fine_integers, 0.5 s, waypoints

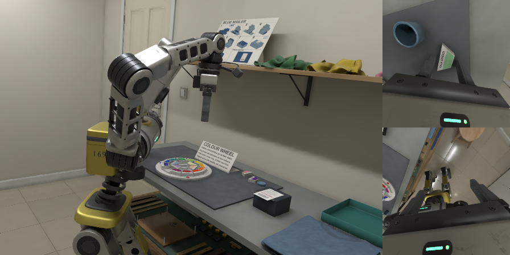R 283 -189 450, 0 0 -100, 0 -100 0, 110. L -85 759 37, 0 0 -100, -29 96 0, 51. Base. Camera 272 -1117 598, -3 98 -20, 99 5 9
28339,-18918,44994,-31403,-8,0,11000,-8517,75922,3719,4650,-31044,73,5065,0,0,0

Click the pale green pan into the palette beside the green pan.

28384,-18979,44985,-31399,-14,-7,11000,-8517,75922,3119,4593,-31030,51,1065,-1,2,-11
